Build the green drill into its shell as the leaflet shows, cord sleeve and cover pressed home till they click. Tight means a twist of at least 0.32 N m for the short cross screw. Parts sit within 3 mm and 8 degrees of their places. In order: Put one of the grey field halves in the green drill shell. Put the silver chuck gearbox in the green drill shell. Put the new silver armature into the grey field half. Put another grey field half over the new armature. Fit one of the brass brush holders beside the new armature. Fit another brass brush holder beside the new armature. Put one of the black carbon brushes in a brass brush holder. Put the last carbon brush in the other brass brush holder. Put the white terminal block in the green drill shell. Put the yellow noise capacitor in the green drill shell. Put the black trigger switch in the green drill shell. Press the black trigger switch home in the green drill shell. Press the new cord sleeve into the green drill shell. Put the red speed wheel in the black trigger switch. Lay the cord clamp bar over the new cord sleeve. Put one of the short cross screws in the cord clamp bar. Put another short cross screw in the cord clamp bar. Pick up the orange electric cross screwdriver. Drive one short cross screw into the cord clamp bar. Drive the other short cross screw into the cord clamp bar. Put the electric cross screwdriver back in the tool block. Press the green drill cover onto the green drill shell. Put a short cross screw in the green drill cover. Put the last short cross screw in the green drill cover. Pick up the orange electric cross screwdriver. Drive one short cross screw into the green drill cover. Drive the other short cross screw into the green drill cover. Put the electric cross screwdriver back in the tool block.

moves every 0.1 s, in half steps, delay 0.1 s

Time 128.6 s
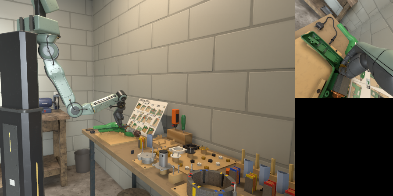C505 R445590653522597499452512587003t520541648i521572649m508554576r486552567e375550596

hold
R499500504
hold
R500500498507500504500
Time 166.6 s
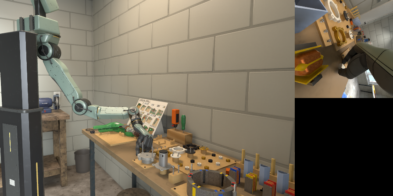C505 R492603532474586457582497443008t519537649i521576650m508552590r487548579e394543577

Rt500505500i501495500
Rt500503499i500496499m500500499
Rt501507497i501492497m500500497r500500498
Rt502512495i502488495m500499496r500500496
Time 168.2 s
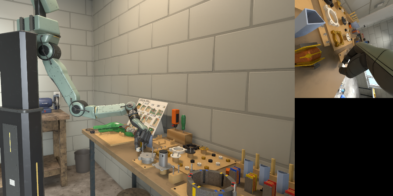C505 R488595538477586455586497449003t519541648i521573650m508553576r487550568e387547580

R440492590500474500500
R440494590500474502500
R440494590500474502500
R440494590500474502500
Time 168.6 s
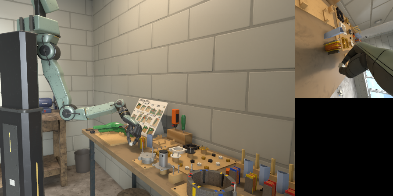C505 R475593558486586451594496467003t520541648i521573650m508554575r487551567e369554584

R440494590502474502500
R440494592502474502500
R440494590502474502500
R440494590500474502500
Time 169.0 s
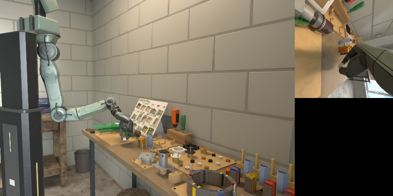C505 R463591577496586449599496486003t520541648i521573650m508554575r487551567e353557584

R440494590500474500500
R440494590502474500500
R440494590502474502500
R440494590502474502500
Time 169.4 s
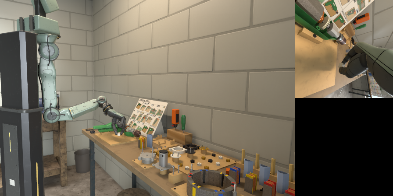C505 R450589597507586449600496507003t520541648i521573650m508554575r487551567e341557581

R442492590502474502500
R442492590502474502500
R440494590502474502500
R441494588502474502500
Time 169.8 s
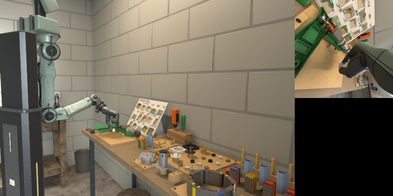C505 R437587617516586451596497527003t520541648i521573650m508554575r487551567e337557577

R441494588502474502500
R445494587502474502500
R449494579502476502500
R461502561502482502500
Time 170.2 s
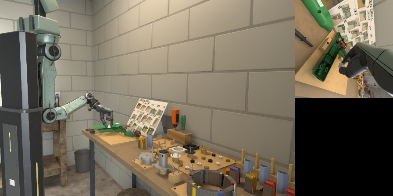C505 R425585636526586456589497545003t520541648i521573650m508554575r487551567e338557576

R478514536502490500500
R491516514
R497508504
hold
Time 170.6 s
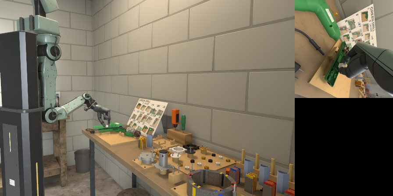C505 R419587645529586458585497553003t520541648i521573650m508554575r487551567e339557576

hold
hold
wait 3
R502502500500498510500
R504504501500498520500
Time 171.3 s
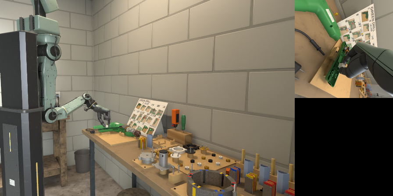C505 R419587645529586459585497553003t520541648i521573650m508554575r487551567e339557576

R506504501501498525500
R504504501501498523500
R502506500499498514500
R500508500
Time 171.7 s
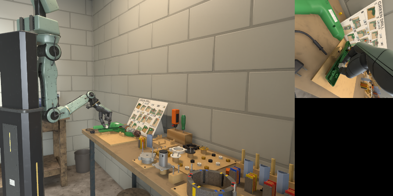C505 R419588645515590459583510554003t520541648i521573650m508554575r487551567e341557581

R500506500
R500504500
R502504498
R504502499
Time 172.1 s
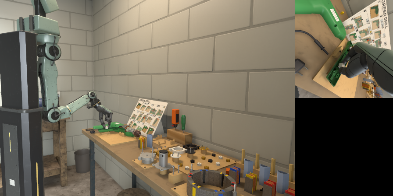C505 R419590645513590459583513555003t520541648i521573650m508554575r487551567e342557582

R506500499
R504500499500500498500
R498502500500500490500
R494504501500500480500
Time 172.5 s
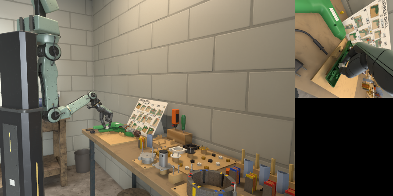C505 R420590645514590459583512555003t520541648i521573650m508554575r487551567e342557582

R492506500501500476500
R490508500501500478500
hold
R496502501499500496500
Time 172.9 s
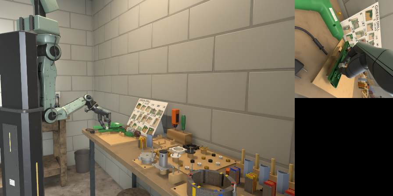C505 R419591645528587459584498554003t520541648i521573650m508554575r487551567e338557576

hold
hold
hold
Rt501506498i501494498
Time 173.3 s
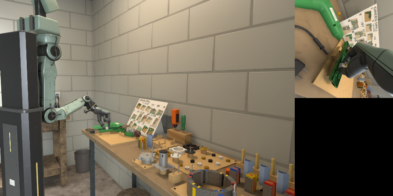C505 R419591645530586459584497554003t520541648i521573650m508554575r487551567e338557575

Rt500499500i500499500
Ri500501500
Rt500499500
Rt500499500
Rt500499500i500501500
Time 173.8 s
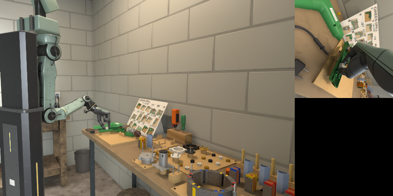C505 R419591645530586459584497554006t519540649i521575650m508554575r487551567e338557575

Rt500497500i499503500
hold
Rt501496500i500502500m500498503r500499504
Rt500497500m500499505r500498506
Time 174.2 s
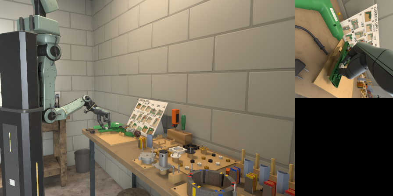C505 R419591645530586459584497554010t519537649i520577650m508554575r487551567e338557575

Rt500498500m500499509r500499506
Rm500500508r500499507
Rm500500506
Rr500499504
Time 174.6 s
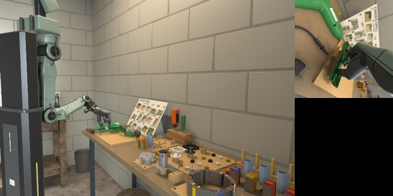C505 R419591645530586459584497554012t520535648i521578650m508552584r487549574e338557575

Rm500500502
hold
hold
R500484500
R501470504500498500500t500501500i500498500m500500502r500500502
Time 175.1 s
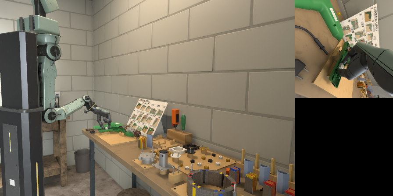C505 R419591645530586459584497554012t520535648i521578650m508552587r487549578e338557575

R503472527498490500500t500503499i500497499r500500501
R503480552496480497500t501507498i501493498m500500499r500500498
R506490577496472497500t500500501i500499500m499500501r500500501
R507498591495466497500t500503500i500497500m500500499r500500499
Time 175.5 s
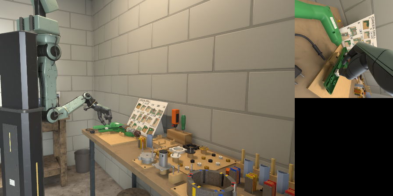C505 R420585653535585461577497563005t520539647i521573649m508552588r487549578e340557579

R506500597495464495500t500506499i500494499m500500496r500501497
R508500598497464495500t500498500i500502500m500500501r500500501
R513502595497464495500i499505501
R520502592497462493500m500500503
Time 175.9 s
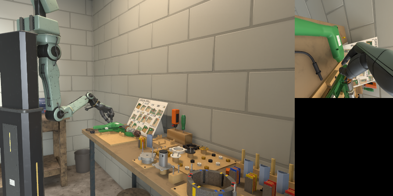C505 R422585675548582468558498582004t520540648i521573649m508552588r487549578e345557589

R527500587499462494500
R534500583499464494500
R541502580499464494500
R548502575499462494500
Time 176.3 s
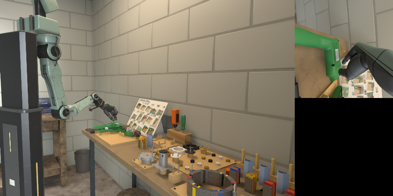C505 R429585695559578481533498594009t520536648i521576650m508552589r487548580e350555599

R556500573501462494500
R563500568501462494500
R569500563502462492500
R573502562502464492500
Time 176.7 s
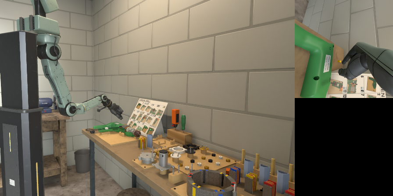C505 R442585712566575497505499600009t520536648i521576650m508552589r487548580e359552610

R573502562503464495500
R570500557503466495500
R555500542503474495500
R535500528503482496500
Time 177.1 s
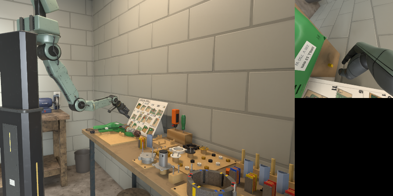C505 R457585726568572515480499598009t520536648i521576650m508552589r487548580e372545620

R518500512502490498500
hold
hold
hold
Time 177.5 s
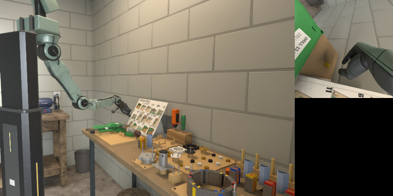C505 R460585729568571520474498596009t520536648i521576650m508552589r487548580e377541623

R500500500
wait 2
R502498502498506508500
R504496503496510518500
R507494504495514523500
